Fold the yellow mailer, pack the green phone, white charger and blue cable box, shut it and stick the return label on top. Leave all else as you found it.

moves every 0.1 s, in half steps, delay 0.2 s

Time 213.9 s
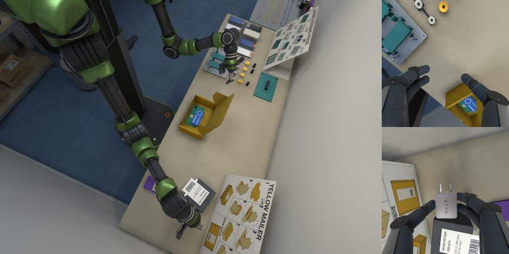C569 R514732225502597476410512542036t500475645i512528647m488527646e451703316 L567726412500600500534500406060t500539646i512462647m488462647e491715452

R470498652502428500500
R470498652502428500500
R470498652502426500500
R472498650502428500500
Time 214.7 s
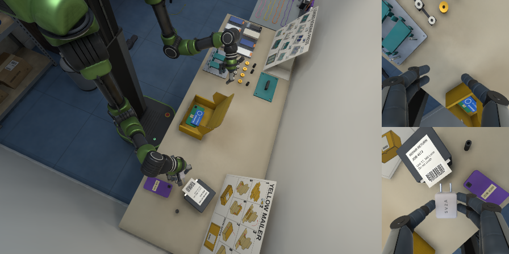C569 R504730277519597484409511460036t500475645i512528647m488527646e434716343 L567726412500600500534500406060t500539646i512462647m488462647e491715452

R531500647502460500500
R541500646502466500500
R547498647502470500500
R549498645502470500500
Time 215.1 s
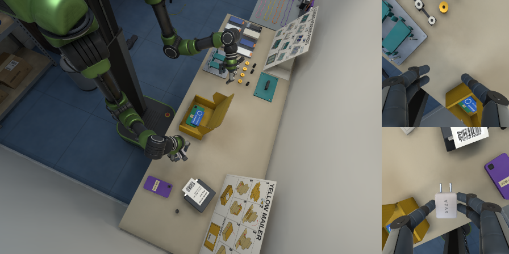C569 R506730302523597491426512434036t500475645i512528647m488527646e429718352 L567726412500600500534500406060t500539646i512462647m488462647e491715452

R549498645502470500500
R549500645502470500500
R549500645502470500500
R550502643502472498500
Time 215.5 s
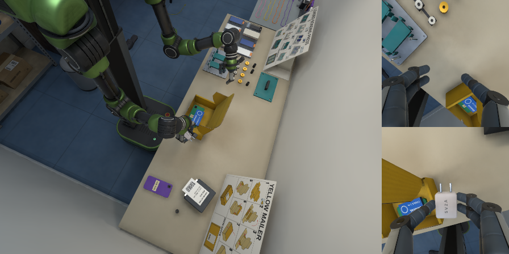C569 R514730327523597495439511422036t500475645i512528647m488527646e427718357 L567726412500600500534500406060t500539646i512462647m488462647e491715452

R551508633502474498500
R549524617502476498500
R543562576
R534598534
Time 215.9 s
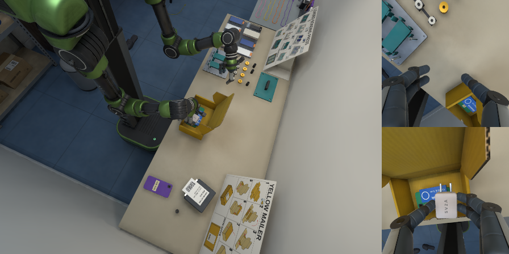C569 R523731351524597499453511413036t500475645i512528647m488527646e428718358 L567726412500600500534500406060t500539646i512462647m488462647e491715452

R519604506502498500500
R506584499
R500554498
R498532500
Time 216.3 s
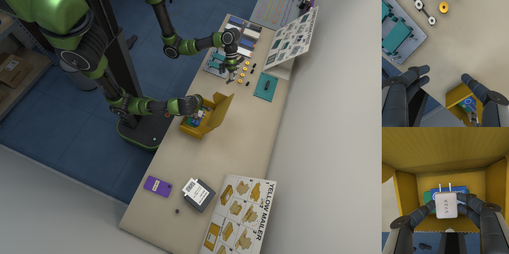C569 R530744360523597501459511410036t500475645i512528647m488528646e428718358 L567726412500600500534500406060t500539646i512462647m488462647e491715452

R498516500
hold
hold
R498498500
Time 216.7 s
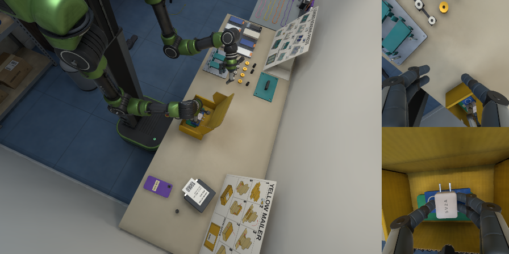C569 R530751360524597502459512410035t500475645i512527647m488528646e427718358 L567726412500600500534500406060t500539646i512462647m488462647e491715452

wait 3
Rt500509498i500490498
Rt500504499i500496499m500498500
Rt500499500i500501500m500501500
Rt500498500i500502500m500502500
Rt500497500i500503500m500503500
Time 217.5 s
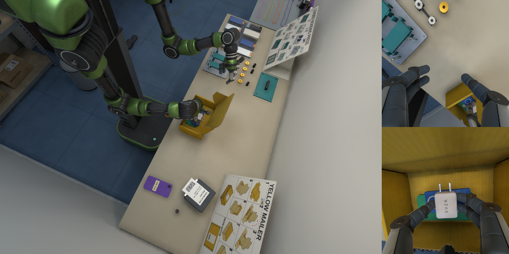C569 R530751360523597502459512410036t500475645i512527647m488528646e427718358 L567726412500600500534500406060t500539646i512462647m488462647e491715452

Rt500496500i500504500m500504500
Rt500491500i500506500m500507500
Rm500504500
Ri500503500
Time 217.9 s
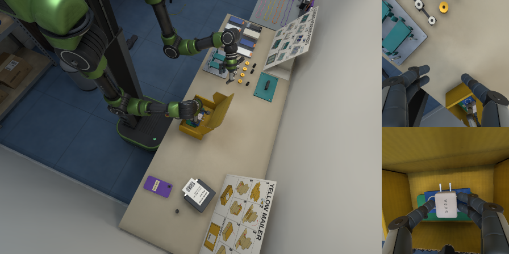C569 R530751360523597502459512410044t500471645i512531647m488531646e427718358 L567726412500600500534500406060t500539646i512462647m488462647e491715452

Rt500498500
Rm500501501
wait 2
R498494500
R498488500
R496468502
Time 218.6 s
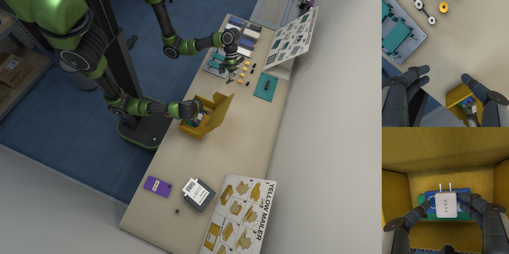C569 R530751360523597502459512410054t500464645i512535647m488535647e427718358 L567726412500600500534500406060t500539646i512462647m488462647e491715452

R494448503
R491426505
R487414505
R487420505
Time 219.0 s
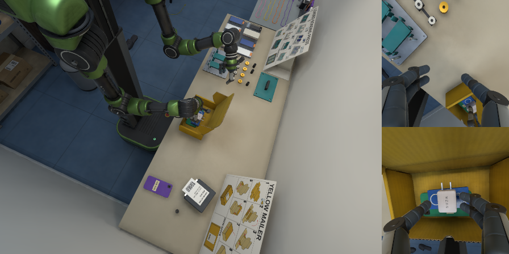C569 R530745360524597502459512410054t500464645i512535647m488535647e428718358 L567726412500600500534500406060t500539646i512462647m488462647e491715452

R489438505
R494464503
hold
hold
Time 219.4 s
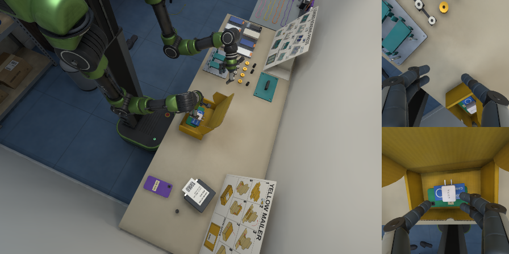C569 R528733361524597502459512410054t500464645i512535647m488535647e430718358 L567726412500600500534500406060t500539646i512462647m488462647e491715452

hold
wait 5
R496496500 L498496500
R496484500e500486500 L498484500e500486500
R498468500e500468500 L498466500e500468500
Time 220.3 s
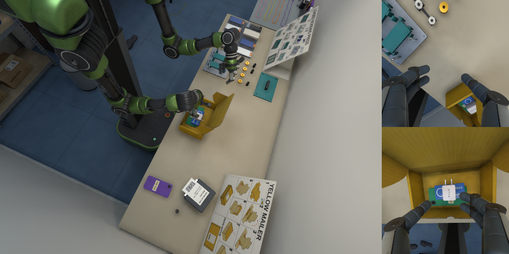C569 R528731361523597502459512410054t500464645i512535647m488535647e431718358 L567726412500600500534500406060t500539646i512462647m488462647e491715452

R498448500e502452498 L498448502e502452500
R498440500e504446498 L498438502e504446498
R498438500e506446499 L498438502e506446499
R498446500e502448500 L498444500e502446498
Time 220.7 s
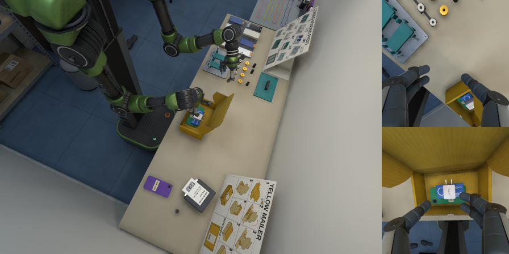C569 R528727361523597502459512410054t500464645i512535647m488535647e431714358 L567721412500600500534500406060t500539646i512462647m488462647e491710452

R498460500e496452500 L498462500e496452502
L498480500
hold
hold
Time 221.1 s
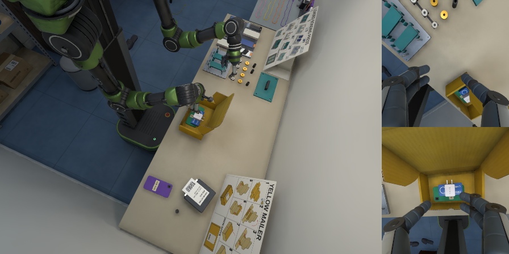C569 R528717361523597502459512410054t500464645i512535647m488535647e432704358 L567711412500600500534500406060t500539646i512462647m488462647e492701452

hold
hold
hold
R500498496493494495500t500497500i500503500m500503500 L499514490500512500500t500506500i500493500m500493500
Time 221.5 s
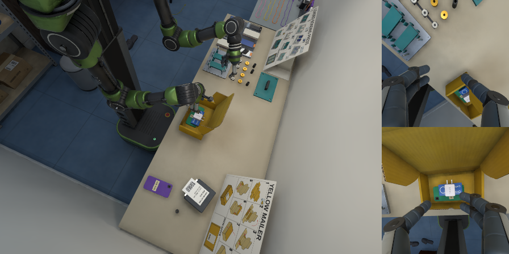C569 R528717361523597502459512410054t500464645i512535647m488535647e431703358 L567711412500600500534500406060t500539646i512462647m488462647e491700452

R501496490481488492500 L505534478500526500500t500515500i500484500m500485500
R504494482466478484500i500503500 L511562461500548500500t500519500i500480500m500481500
R507492475456472481500 L516582450500562500500
R511488473448466478500 L517594442500572500500
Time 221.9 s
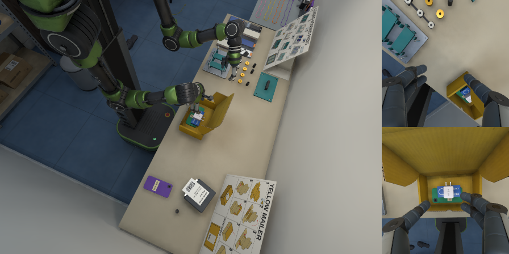C569 R528716360526596497463507407058t500462645i512537647m488537647e431703358 L568715410500600500525500403078t500548646i512453647m488453647e491700452

R511484471446464479500 L517598440498574500500
R513478475444462481500 L517598440498574500500
R513476475446462483500 L515596441498572500500
R516472480445460485500 L512580449498562500500
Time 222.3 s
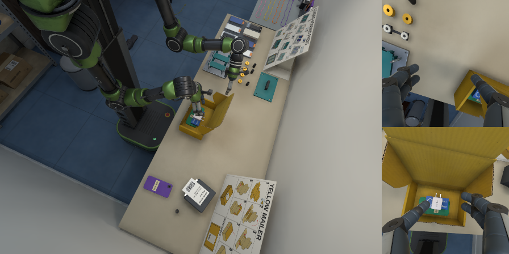C569 R530715355539589478479485403060t500461645i512538647m488538647e429703358 L571729402500600501489501401099t500559646i512442647m488443647e496698449

R518468482445460485500 L509562461498548498500
R522466484445458489500 L505534478498528498500
R522464486445458491500
R525462489446458494500 L498502498
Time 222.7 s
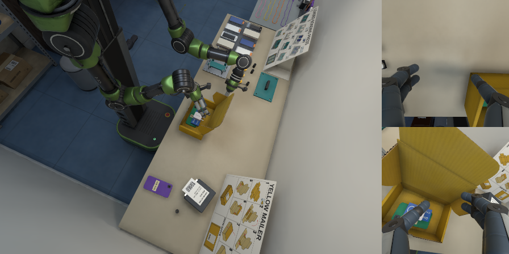C569 R534710350554575462499455411060t500461645i512538647m488538647e428703359 L574744392500600500452500412100t500559646i512442647m488442647e504694444

R527462491446458496500
R529462493446458498500
R529464495446458500500
R530464498445458504500
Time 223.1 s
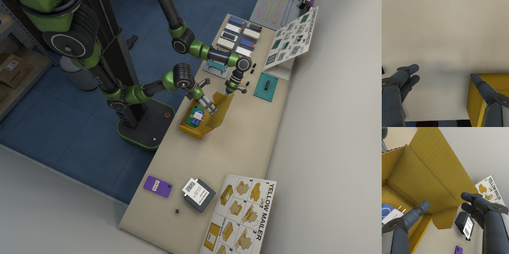C569 R539703348568558456517429432060t500461645i512538647m488538647e430703359 L574746391500600500448500415100t500559646i512442647m488442647e505694443

R528466499447458506500
R524470501455466507500 L498498502
R516480500467474506500
R510486501482486502500
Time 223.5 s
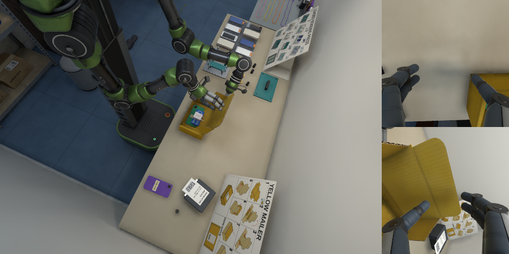C569 R545696347580544459533411469060t500461645i512538647m488538647e433703360 L574746391500600500448500415100t500559646i512442647m488442647e505694443

hold
R500496502498498500500
hold
R498500500
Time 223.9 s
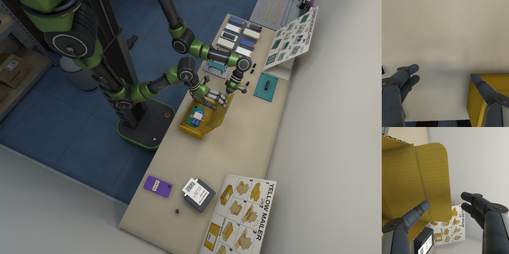C569 R547694348583540461536409482060t500461645i512538647m488538647e435702360 L574746391500600500448500415100t500559646i512442647m488442647e505694443

hold
hold
L498498500
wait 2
R521506490t500505500i500495500m500495500
R543516481500498500500
R553522476500498502500t500505500i500495500m500495500 L500498500
R543524481t500505500i500495500m500495500
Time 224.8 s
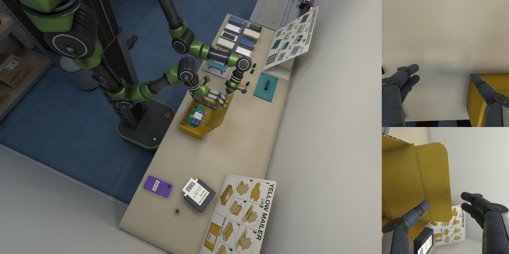C569 R547694347583541461537409482060t500461645i512538647m488538647e436702360 L574746391500600500448500415100t500559646i512442647m488442647e505694443

R522528488502500504500t500505500i500495500m500494500
R504532496504500504500t500505500i500495500
R494536501504500504500t500505500i500495500m500494500
R487534505504500504500t500505500i500495500m500494500
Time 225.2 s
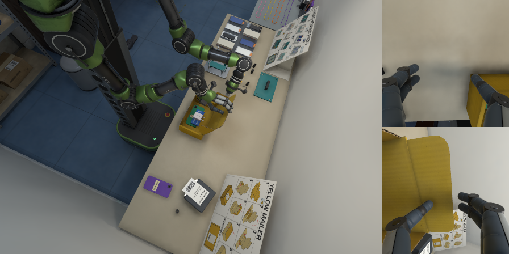C569 R556698344583542462538409483048t500468645i512532647m488532647e441701360 L574746391500600500448500415100t500559646i512442647m488442647e505694443

R475520511t500505500i500499500m500499500
R455508521500500502500t500505500i500497499
R432498530t500505500i500496498m500496498
R417496538500500500500t500505500i500498498m500497498
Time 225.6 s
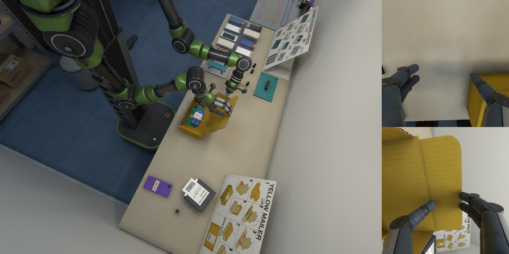C569 R555703344582544462540410481044t500474645i512535648m488535649e439702360 L574746391500600500448500415100t500559646i512442647m488442647e505694443

R410498542498500500500t500505500i500499498m500498498
R413504540498500498500t500505500i500500499m500500499 L496498498
R417510536498500496500t500505500i500500499m500500499 L490500485
R421516535499500494500t500505500i500499500m500500499 L484502468
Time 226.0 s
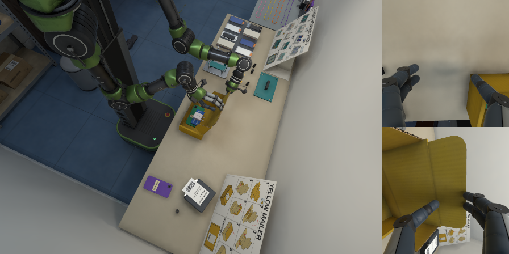C569 R545702349582543462539410481045t500479645i512541647m488542648e428703360 L574746391500600500448500415100t500559646i512442647m488442647e505694443

R428520532497500494500t500505500i500499500m500500499 L470504444
R434520528497500494500t500505500i500499500m500499500 L461504425
R447520524497498494500t500505500i500499500m500499500 L452504410
R455520519497500492500t500505500i500499500 L451504406
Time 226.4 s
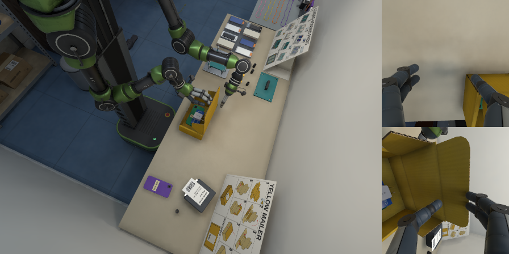C569 R530704356583539461535408483044t500486645i512547647m488547646e413703357 L572746387500600500448500415100t500559646i512442647m488442647e504694441

R466516514495500491500t500505500 L451504406
R470514513495500489500t500501499i500499500m500499500 L453506408
R477512511495498489500t500509495i500490500m500490500 L456506416
R481512510495498489500t500502500i500496500m500496500 L458506429
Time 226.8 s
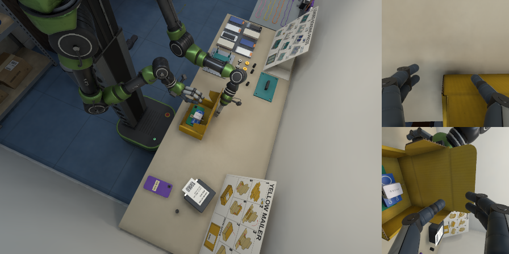C569 R522708359585534460531406485037t500492646i512546646m488546646e403701352 L564747371500600500448500415100t500559646i512442647m488442647e502693435

R487506507i500495500m500495500 L466502448498498500500
R493504505498500496500i500495500m500495500 L472502464
L477502475
Ri500495500m500495500 L478504479
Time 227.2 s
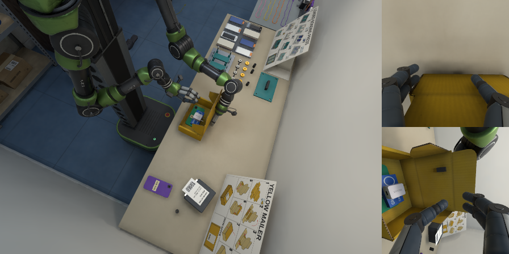C569 R519709361587528460525404488028t500496644i512541647m488541646e398699348 L557748357500600500448500415100t500559646i512442647m488442647e501691430

Ri500495500m500495500 L476504479
Ri500495500m500495500 L478502479
Ri500495500m500495500 L480502482
Ri500495500m500495500 L486500486
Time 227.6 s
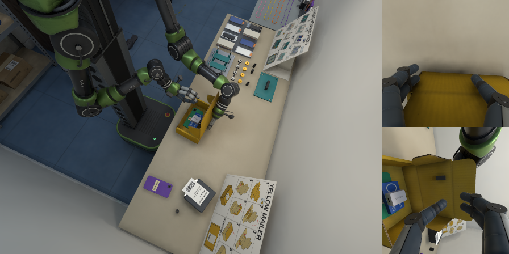C569 R519710361587527460525404488024t500495645i512536647m488536646e398699348 L554749353500600500449500414100t500559646i512442647m488442647e500691428

R498498502i500495500m500495500 L491500493500500500500
Ri500495500m500495500
Ri500495500m500495500
Ri500495500m500495500
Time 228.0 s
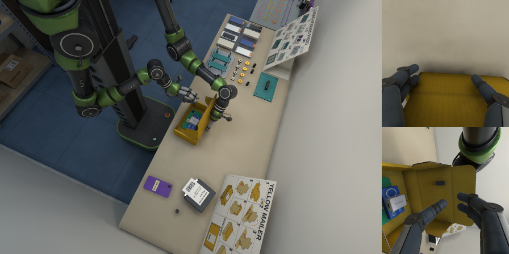C569 R518710361587527460525404488018t500495645i512530647m488530646e398699348 L550750350500600500448500414100t500559646i512442647m488442647e499691427

Ri500495500m500495500
Ri500495500m500495500
Ri500495500m500495500
Ri500495500m500495500
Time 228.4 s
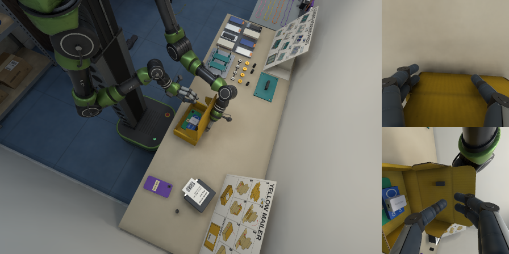C569 R518710361587527460525404488013t500495645i512525647m488525646e398699348 L550750350500600500448500414100t500559646i512442647m488442647e499691427

Ri500495500m500495500
Ri500495500m500495500
Ri500495500m500495500
Ri500495500m500495500
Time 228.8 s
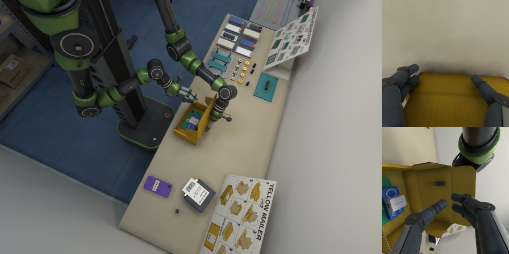C569 R518710361587527460525404488008t500495645i512519647m488519646e398699348 L550750350500600500448500414100t500559646i512442647m488442647e499691427

Ri500495500m500495500
Ri500495500m500495500
Ri500495500m500495500
Ri500495500m500495500
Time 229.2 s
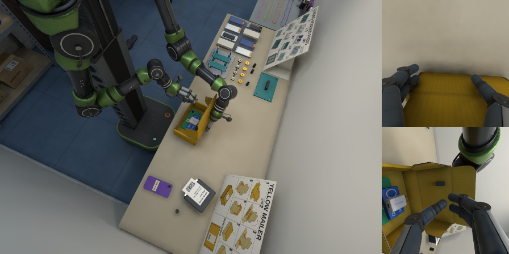C569 R518710361587527460525404488002t500495645i512514647m488514647e398699348 L550750350500600500448500414100t500559646i512442647m488442647e499691427

Ri500495500m500495500
Rt500502499i500498499m500499499
Rt500512494i500491496m500492496
Rt500520488i500485492m500485492
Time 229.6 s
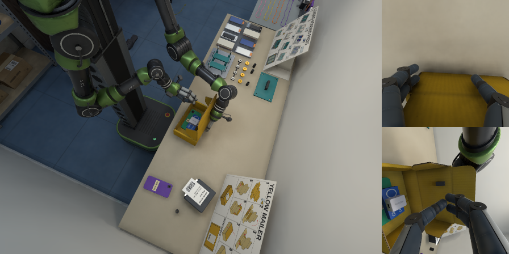C569 R518710361587527460525404488000t500495645i512507647m488507647e398699348 L550750350500600500448500414100t500559646i512442647m488442647e499691427

Rt500523485i500481490m500482490
Rt500515491i500487494m500487494
Rt500508496i500493497m500493497
Rt500501500i500499500m500499500
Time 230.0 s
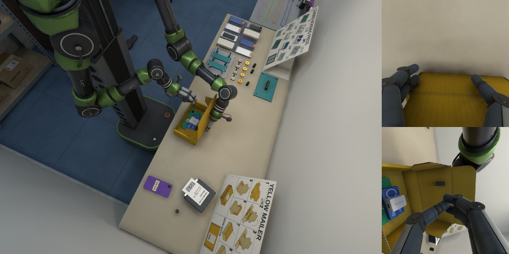C569 R518710361587527460525404488000t500501642i512503645m488504644e398699348 L550750350500600500448500414100t500559646i512442647m488442647e499691427

Rt500497502i500502501m500502501
Rt500497501m500502501
Ri500501500
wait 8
Rm500499500
Rt500500501
Rt500500501
Rt500501500
Ri500499500
R498496500t500499500i500499500
R493482491502504504500t500491502i500507501m500508501
R490462479503506508500t500477502i500520501m500519501
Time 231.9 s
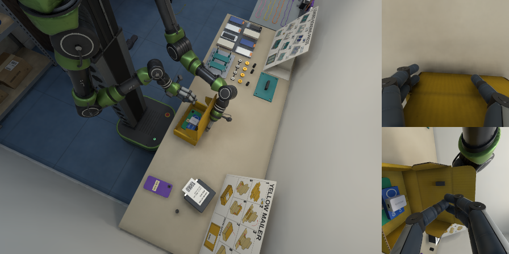C569 R518710361587527460525404488000t500498644i512506646m488506646e398699348 L550750350500600500448500414100t500559646i512442647m488442647e499691427

R497440461506510515500t500467502i500524501m500524501
R506430450508510517500t500472500i500525500m500526500
R516436450508510515500t500482499i500518499
R517452458507508511500
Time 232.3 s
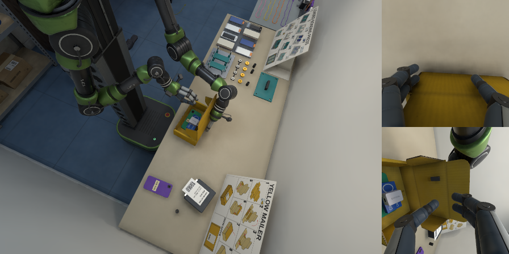C569 R517705358585532458529405486024t500479646i512520647m488520647e399700350 L550750350500600500448500414100t500559646i512442647m488442647e499691427

R513472473503506506500
R505486489i500502500
hold
hold
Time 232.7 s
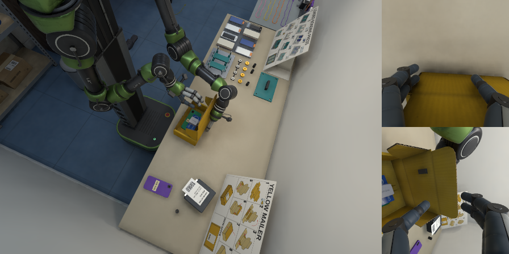C569 R520696349580541455535409480060t500461645i512538646m488538647e409702356 L550750350500600500448500414100t500559646i512442647m488442647e499691427

hold
hold
hold
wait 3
R524498487500500502500t500505500i500495500m500495500
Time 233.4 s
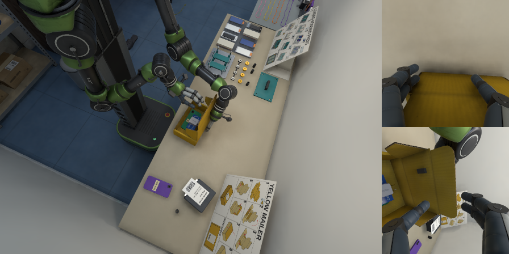C569 R520695349580540455535409480060t500461645i512538647m488538647e410702356 L550750350500600500448500414100t500559646i512442647m488442647e499691427

R550496472502500502500
R558498467504500504500t500505500i500495500m500495500
R550504472504500504500t500505500i500495500m500495500
R532518484503500506500t500505500i500495500m500495500
R517528490t500505500i500495500m500495500
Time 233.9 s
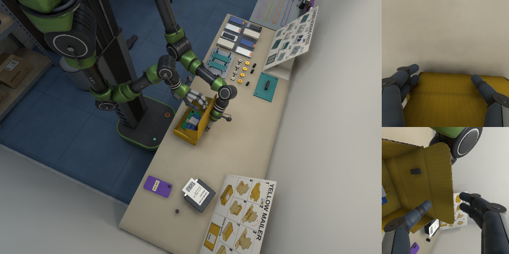C569 R527695346579542455536409479052t500465645i512534647m488534647e417703358 L550750350500600500448500414100t500559646i512442647m488442647e499691427

R509536495502500504500t500505500i500495500m500494500
R504536496502500504500t500505500i500495500m500494500
R493528505t500505500i500495500m500494500
R478518514500500500500t500505500i500495500m500494500
